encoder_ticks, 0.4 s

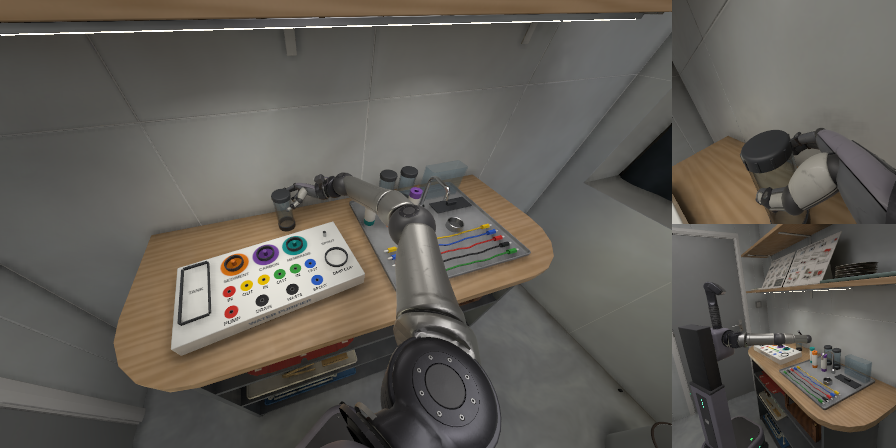R joints 86 58 74 49 -3 -50 -21, 634 -315 949, 13 88 -45, 99 -14 1, 51, tips 13 11 105, 19 75 106, 6 74 106, -9 36 47. Torso joints 736. Base. Head -43 45. Camera 111 -58 1412, 52 -48 -70, -68 -74 0
3030,2708,2893,2603,2015,1484,1813,51,13,11,105,19,75,106,6,74,106,-9,36,47,736,0,0,2048,1564,2556

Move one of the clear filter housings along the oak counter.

3030,2707,2892,2603,2015,1484,1813,73,13,-4,104,20,86,105,6,86,105,-9,35,50,736,0,0,2048,1565,2556
